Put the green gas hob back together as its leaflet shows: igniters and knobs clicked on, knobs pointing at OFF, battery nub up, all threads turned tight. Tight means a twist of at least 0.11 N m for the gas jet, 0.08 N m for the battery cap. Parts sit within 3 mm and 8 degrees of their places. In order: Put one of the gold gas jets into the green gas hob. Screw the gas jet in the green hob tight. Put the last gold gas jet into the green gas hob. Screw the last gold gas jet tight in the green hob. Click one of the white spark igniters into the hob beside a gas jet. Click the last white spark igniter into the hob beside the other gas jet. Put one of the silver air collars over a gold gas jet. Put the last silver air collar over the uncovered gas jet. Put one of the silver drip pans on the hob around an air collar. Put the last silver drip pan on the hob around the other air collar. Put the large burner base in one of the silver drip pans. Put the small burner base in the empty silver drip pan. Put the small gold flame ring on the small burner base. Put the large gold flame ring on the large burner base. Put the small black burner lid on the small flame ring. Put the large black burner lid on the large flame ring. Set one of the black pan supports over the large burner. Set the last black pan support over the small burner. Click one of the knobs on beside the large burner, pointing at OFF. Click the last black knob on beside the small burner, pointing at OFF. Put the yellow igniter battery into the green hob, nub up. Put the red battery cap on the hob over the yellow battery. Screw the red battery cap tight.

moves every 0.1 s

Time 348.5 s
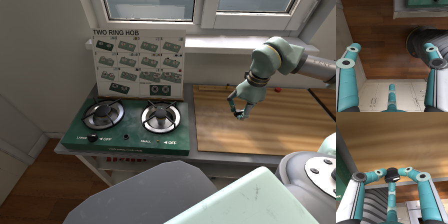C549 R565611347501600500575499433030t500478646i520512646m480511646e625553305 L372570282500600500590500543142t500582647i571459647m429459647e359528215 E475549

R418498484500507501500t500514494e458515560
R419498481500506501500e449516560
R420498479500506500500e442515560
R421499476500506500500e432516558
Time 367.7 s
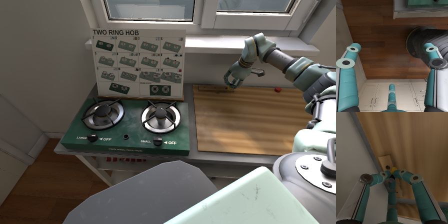C549 R582622406501596528424519438009t500489646i510506647m488507646e608566325 L372570281500600500590500543142t500582647i571459647m429459647e359529214 E475549

hold
hold
hold
R499480498
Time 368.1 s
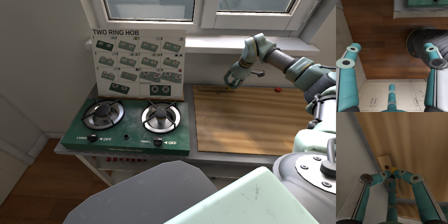C549 R581622406501596528424519438009t500489646i510506647m488507646e608566324 L372570282500600500590500543142t500582647i571459647m429459647e359529214 E475549

R494463495
R477452485500499500500
R458457473499497499500
R442469463499495499500
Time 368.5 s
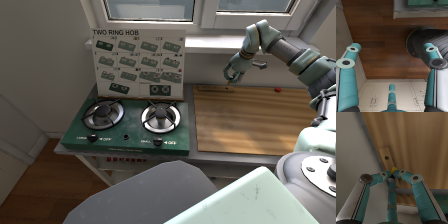C549 R574608402501596527424519437009t500489646i510506647m488507646e609562325 L372570281500600500590500543142t500582647i571459647m429459647e359528214 E475549

R435481459498494499500
R432492456498494500500
R431496456498493500500
R431499456498493500500
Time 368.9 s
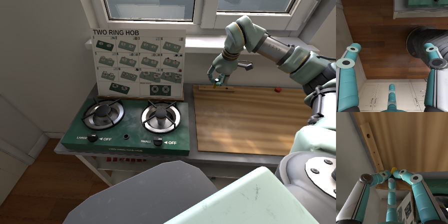C549 R551604387500597526430518432009t500489646i510506647m488507646e605562328 L372570282500600500590500543142t500582647i571459647m429459647e359528214 E475549

R431499456498492500500
R431499456497492500500
R431498456498492500500
R431499456498492500500
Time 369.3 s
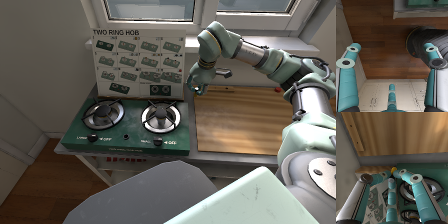C549 R526604371498597524437517424009t500489646i510506647m488507646e593563337 L372570282500600500590500543142t500582647i571459647m429459647e359528214 E475549

R432499456498492501500e447497527
R432499456498491501500e442493525
R432498457498492501500i483492490m517490490e436490523
R432498456498492500500e429493520
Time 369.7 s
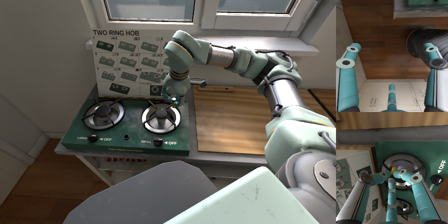C549 R501605356495598522445515418008t500489646i510506647m488507646e573562346 L372571281500600500590500543142t500582647i571459647m429459647e360529214 E475549

R432499456498493500500e426491516
R432499456499494500500e425492511
R433500457499495501500e425494505
R438502460499496501500e429495499
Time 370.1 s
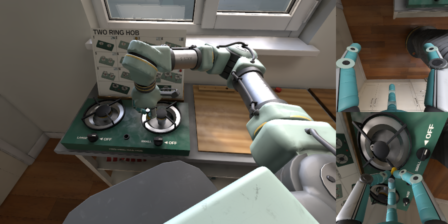C549 R477604340494598520451515414008t500489646i510506647m488507646e545558351 L372570281500600500590500543142t500582647i571459647m429459647e360529214 E475549

R445506464499497501500e435498494
R457509472
R470513479
R485510488
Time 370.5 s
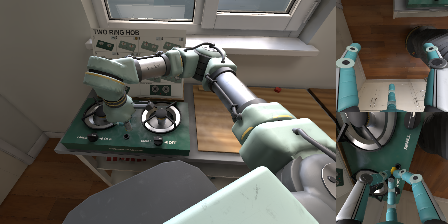C549 R460608329494598519453514413008t500489646i510506647m488507646e526559349 L373571281500600500590500543142t500582647i571459647m429459647e360529214 E475549

hold
R500500499m518491489
hold
hold
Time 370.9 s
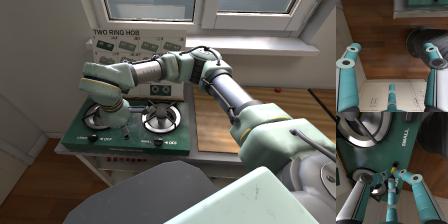C549 R458609328493598519453513413008t500489646i510506647m488507646e524560348 L373570281500600500590500543142t500582647i571459647m429459647e360529214 E475549

hold
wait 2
R503499500
hold
hold
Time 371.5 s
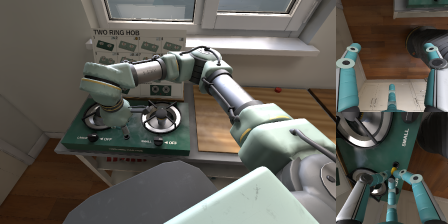C549 R458609328493598519453513413008t500489646i510506647m488507646e524560348 L373571281500600500590500543142t500582647i571459647m429459647e360529214 E475549

hold
Rt499510495m517492490
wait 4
R501507499500500499500
R500516499e498507499
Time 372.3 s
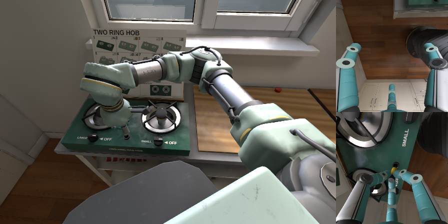C549 R458610328493598519453514413008t500489646i510506647m488507646e524560348 L373571281500600500590500543142t500582647i571459647m429459647e360529214 E475549

R500521498e498507499
R501518499e499506499
R501515499500500500500
R502513499
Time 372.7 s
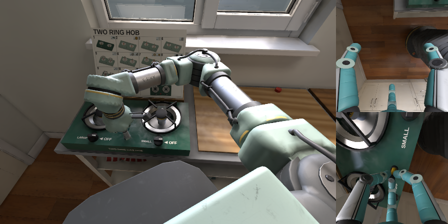C549 R458617328494598519454514412008t500489646i510506647m488507646e524563348 L373570281500600500590500543142t500582647i571459647m429459647e360528214 E475549

R502511500t499510495m518491489
R501509500
R501505500
R501502499
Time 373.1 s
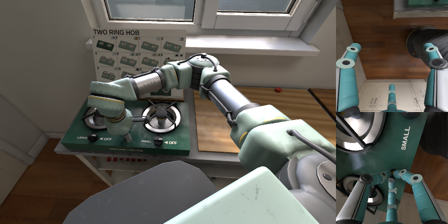C549 R458621328494598519454514412008t500489646i510506647m488507646e524565348 L373570281500600500590500543142t500582647i571459647m429459647e360528214 E475549

hold
hold
Rt500505497i492495495m509496495
R501497500t500499500i499500500m501500500
R501496500t500499500i501501500m499501500
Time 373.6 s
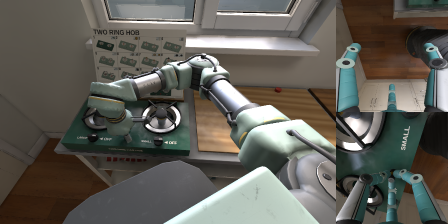C549 R458621328494598519454514412010t500488646i511506647m487508646e524565348 L373570281500600500590500543142t500582647i571459647m429459647e360528214 E475549

R503494500t500498500i502502500m498501500
R509483502t500497500i503502500m497502500
R520472507t500492500i507504500m493504500
R540471516500502500500t500490500i508505500m492504500
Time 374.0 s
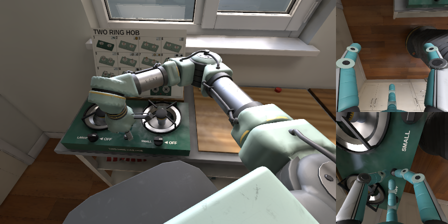C549 R460616329494598519454514413019t500484646i515509647m483510647e527562349 L373570281500600500590500543142t500582647i571459647m429459647e360528214 E475549

R559478523500504500500m496502500
R572488529500506500500i504502500
R576493530500507500500
R576497531501508500500
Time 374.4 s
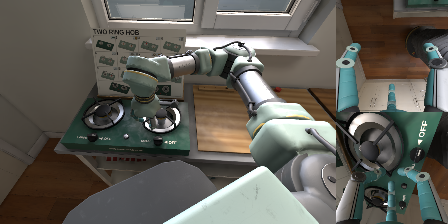C549 R483610339495598519448514416032t500476646i521512647m479512647e552558351 L373570281500600500590500543142t500582647i571459647m429459647e360528214 E475549

R576498530501508500500
R575499530501509501500
R576499530501510501500
R576499530501510501500
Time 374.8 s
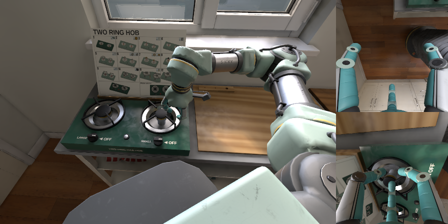C549 R509610350496598521439514422032t500476646i521512647m479512647e582558343 L372570281500600500590500543142t500582647i571459647m429459647e360529214 E475549

R576499530501510500500
R576499530501511500500
R575499531502511501500
R575499530502511501500
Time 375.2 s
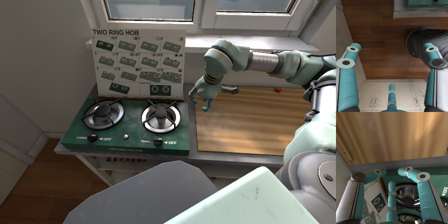C549 R536610361498598522429514431032t500476646i521512647m479512647e605557328 L372570281500600500590500543142t500582647i571459647m429459647e359529214 E475549

R575499530502511501500
R575499530501511501500
R575498530502511501500
R575498530502510501500
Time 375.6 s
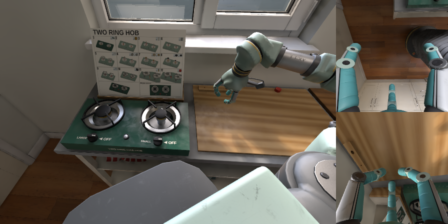C549 R563610373499597524420513441032t500476646i521512647m479512647e619555314 L372570282500600500590500543142t500582647i571459647m429459647e359529214 E475549

R575498530502510501500
R575499530501509501500
R575500530502508501500
R574506530502507500500
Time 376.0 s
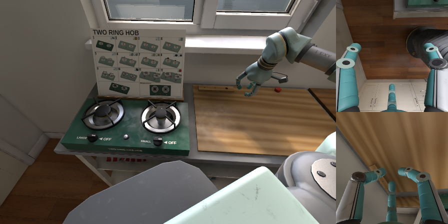C549 R590610384500597525414513451032t500476646i521512647m479512647e623554307 L372570282500600500590500543142t500582647i571459647m429459647e359529215 E475549

R572513528502507500500
R562524525501505500500
R550533520501503500500
R532537512
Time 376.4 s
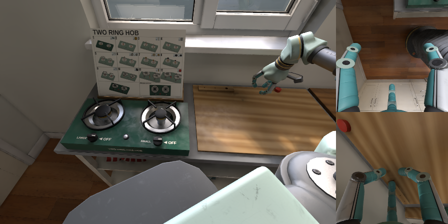C549 R614618394501597526411512457032t500476646i521512647m479512647e622555308 L372570282500600500590500543142t500582647i571459647m429459647e359529215 E475549

R516534506
R505521501
R500509500
hold
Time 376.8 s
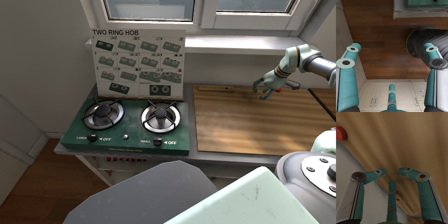C549 R618627395501596526411513457032t500476646i521512647m479512647e621557310 L372570282500600500590500543142t500582647i571459647m429459647e359529214 E475549

hold
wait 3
R499498498
R498497498
hold
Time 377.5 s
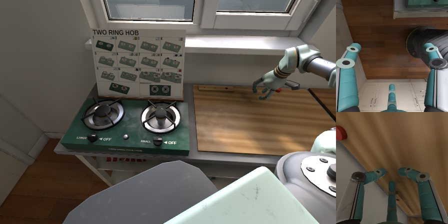C549 R618627395501596527411513457032t500476646i521512647m479512647e621557310 L372570282500600500590500543142t500582647i571459647m429459647e359529214 E475549

hold
hold
B500499500
B498492500
B494479500
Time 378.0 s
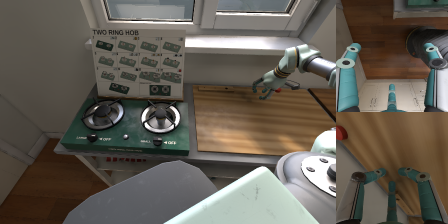C549 R618627396502596527411513457032t500476646i521512647m479512647e622557310 L372571282500600500590500543142t500582647i571459647m429459647e360529215 E475549

B489464500
B486452500
B484445500
B485445500
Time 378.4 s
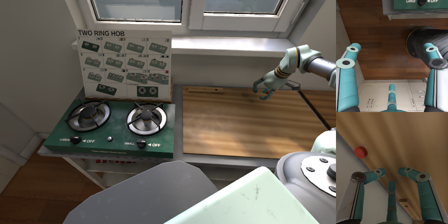C549 R619627395501596527411513457032t500476646i521512647m479512647e622557310 L373570282500600500590500543142t500582647i571459647m429459647e360528215 E475549

B486452500
B489463500
B493477500
hold
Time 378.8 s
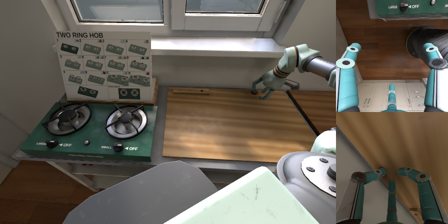C549 R616628395501596526411513457032t500476646i521512647m479512647e619557310 L371570281500600500590501543142t500582647i571459647m429459647e357529214 E475549

hold
hold
hold
hold
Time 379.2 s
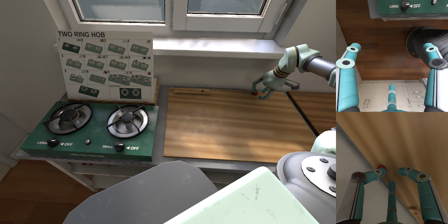C549 R618627396502596527411513457032t500476646i521512647m479512647e622557310 L372571282500600500590500543142t500582647i571459647m429459647e360529215 E475549

hold
hold
hold
hold
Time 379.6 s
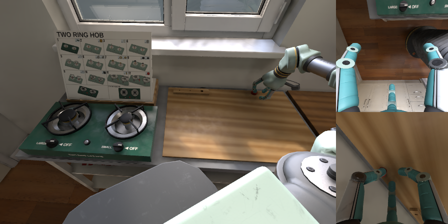C549 R618627395501596526411513457032t500476646i521512647m479512647e621557310 L372570282500600500590500543142t500582647i571459647m429459647e359528214 E475549

R500495508
R502493517
R503496526
R502501526
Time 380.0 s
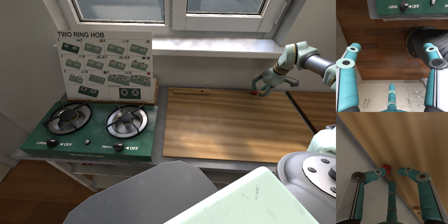C549 R618626401501596527411513457032t500476646i521512647m479512647e618559315 L372570282500600500590500543142t500582647i571459647m429459647e359529215 E475549

R501503518
hold
hold
hold
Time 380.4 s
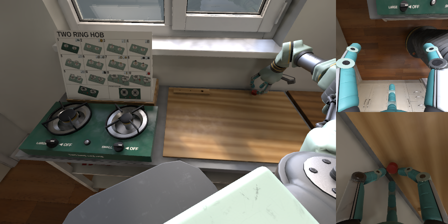C549 R619627405501596526411513457032t500476646i521512647m479512647e613561320 L372570281500600500590500543142t500582647i571459647m429459647e359528214 E475549

hold
hold
hold
R500508502500500499500
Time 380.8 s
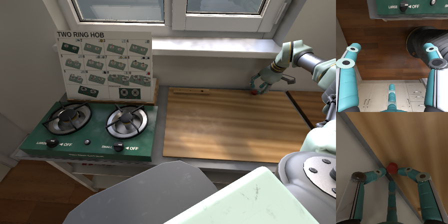C549 R619627405501596527411513457032t500476646i521512647m479512647e613561320 L372570282500600500590500543142t500582647i571459647m429459647e359529214 E475549

R501516504
R501519503
R501515501
R500508498499500500500
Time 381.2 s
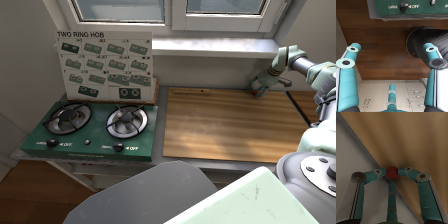C549 R619633407502596526411514457032t500476646i521512647m479512647e611563322 L372570282500600500590500543142t500582647i571459647m429459647e359528214 E475549

R499503495498500500500
R499500492496500500500
R499499489495500500500
R499499486493500500500
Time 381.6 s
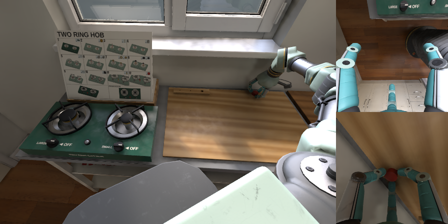C549 R619635405502597522411512456032t500476646i520512646m479512647e611564322 L372570282500600500590500543142t500582647i571459647m429459647e359529214 E475549

R498500483492500501500
R498500481491500501500
R499500480490500501500i502501500
R499499480490500500500
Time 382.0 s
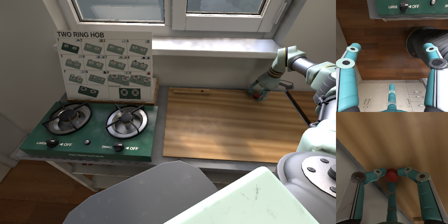C549 R619635398501599512411506455032t500476646i520512646m479512647e611563322 L372570282500600500590500543142t500582647i571459647m429459647e359529214 E475549

R499499481491500500500
R498498484493500501500
R499498487494500501500
R499498491i499500500
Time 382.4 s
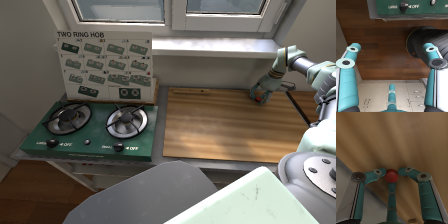C549 R619635393500600502411501455033t500476646i522513646m479512647e611563322 L372570282500600500590500543142t500582647i571459647m429459647e359529214 E475549

R499499494498500500500
hold
hold
hold
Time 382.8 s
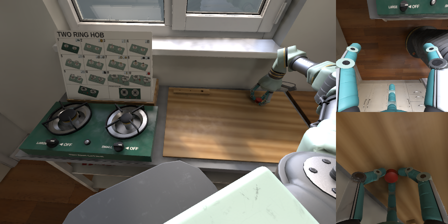C549 R618636391500600500411500455032t500476646i521513646m479512647e611562322 L372570282500600500590500543142t500582647i571459647m429459647e359529214 E475549

hold
hold
hold
R500498498
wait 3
Rt500504500i497498500m504498500
Rm505497500
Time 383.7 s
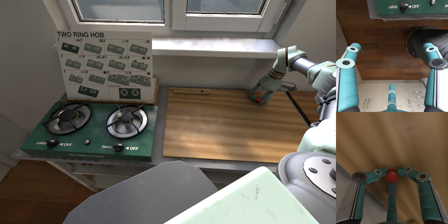C549 R619635391500600500411500455029t500477646i520512646m480511647e611562322 L372570282500600500590500543142t500582647i571459647m429459647e359529214 E475549

Rt500504500i496498500
Rt500502499i497498499m504498498
Rt500509496i489493495m512493494
Rt500515493i482489490m519489489
R500496499t500516492i480489488m520488488
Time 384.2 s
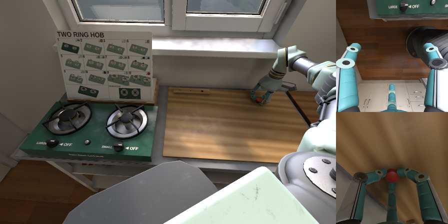C549 R619635391500600500411500455025t500479646i519511646m483510646e611562322 L372570282500600500590500543142t500582647i571459647m429459647e359529214 E475549

R499481499t500515493
R497463498500499500500i481489489
R486447494500491500500m519489489
R471441488500482500500
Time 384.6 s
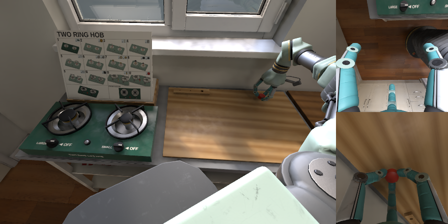C549 R617625391500600500412500453025t500479646i518511646m483510646e613559320 L372570282500600500590500543142t500582647i571459647m429459647e359528214 E475549

R453449482500472500500
R439462477500465500500
R430479474500459500500
R426489473500455500500
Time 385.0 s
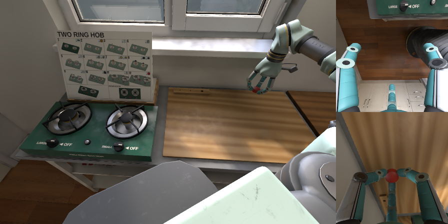C549 R598611384501600501437501422025t500479646i518511646m483510646e617554316 L372570282500600500590500543142t500582647i571459647m429459647e359529215 E475549

R425496472499451500500 L500499499
R424498472499448500500
R425499472499445500500
R426499472499443501500e481499523
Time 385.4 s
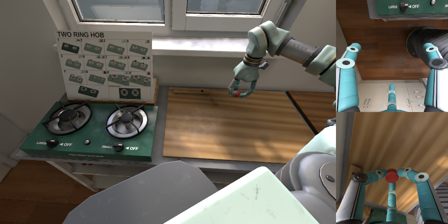C549 R571610374501600501496501400025t500479646i518511646m483510646e615555319 L372570282500600500590500543142t500582647i571459647m429459647e359528215 E475549

R427500472499442501500e476498527
R428499473499442501500e472498529
R430499474500443501500e466499532
R432498474500443501500e462498533
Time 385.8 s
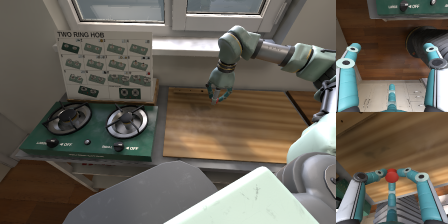C549 R545610365500600501563500422025t500479646i518511646m483510646e606554328 L372570282500600500590500543142t500582647i571459647m429459647e359529214 E475549

R432499474500443500500e457497533
R432499474499442500500e451495533 Le500500502
R432499475499442500500t500515493i482488490m518489490
R432499475499442501500
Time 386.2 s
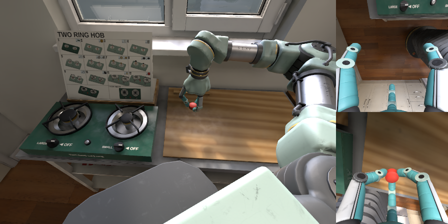C549 R521610356500600500599500483025t500479646i518511646m483510646e589552340 L372570281500600500590500543142t500582647i571459647m429459647e359529214 E475549

R430498474500442501500
R429498473500443501500
R428498473500444501500
R427499473500445501500
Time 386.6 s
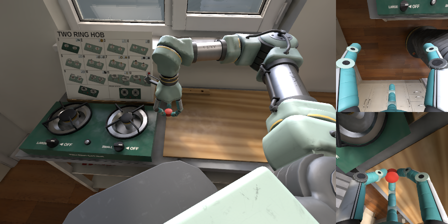C549 R495610346500600500585500552025t500479646i518510646m483510646e566549349 L372570281500600500590500543142t500582647i571459647m429459647e360528214 E475549

R427499472500447500500
R426499472500449501500
R427498472500453501500
R427499473499456501500
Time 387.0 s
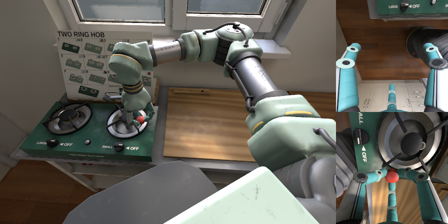C549 R469610337500600500537500593025t500479646i518510646m483510646e537545350 L373570281500600500590500543142t500582647i571459647m429459647e360528214 E475549

R427499473500461501500
R428499473500467501500
R433500475500477501500
R440502477500488501500e439506474
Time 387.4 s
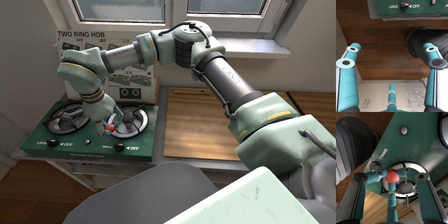C549 R442610327501600499494501600025t500479646i518510646m483510646e511543343 L373570281500600500590500543142t500582647i571459647m429459647e360528214 E475549

R453504482e452509477
R465506486500499501500e464511481
R481504492
R492502496
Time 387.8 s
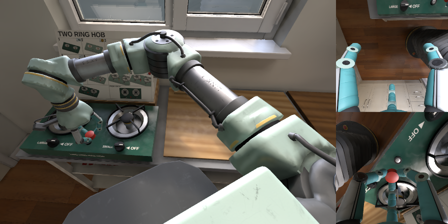C549 R428612322501600499490501600025t500479646i518510646m483510646e497546336 L373570282500600500590500543142t500582647i571459647m429459647e360528215 E475549

hold
hold
hold
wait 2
R503499500
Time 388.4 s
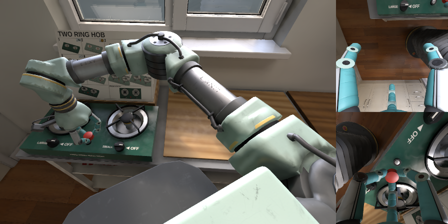C549 R427613322500600499491501600025t500479646i518510646m483510646e496546336 L373570281500600500590500543142t500582647i571459647m429459647e360528214 E475549

hold
hold
R502499500
hold
hold
